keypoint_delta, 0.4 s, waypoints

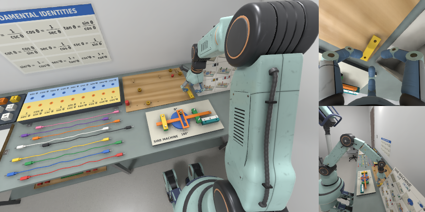R 194 591 508, 4 100 2, 95 -5 32, 46, tips 0 -31 132, 27 16 133, -27 15 133. Base. Camera 635, 0 84 55, 100 0 0

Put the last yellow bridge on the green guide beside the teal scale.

R499538502497500499505500502t500500500i500500500m500500500 B500500500
